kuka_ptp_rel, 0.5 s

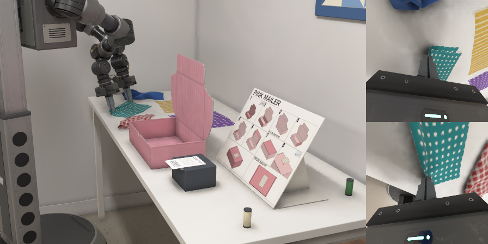R joints 69 -18 -120 71 -76 -19 154, 408 21 809, 12 -22 -97, 48 -84 25, 2. L joints 74 14 -120 69 -39 -2 -3, 580 117 811, 13 -22 -97, 48 -84 26, 2. Torso joints 856. Base. Camera -785 -1880 1412, 63 72 -29, 75 -66 1

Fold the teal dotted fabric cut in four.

R: PTP_REL {A1 -1.14, A2 -2.16, A3 -0.80, A4 -2.65, A5 -0.47, A6 -0.27, A7 0.10}
R: GRIP(2.9)
L: PTP_REL {A1 -0.75, A2 1.80, A3 -0.02, A4 1.37, A5 1.72, A6 -0.90, A7 -1.00}
L: GRIP(2.6)
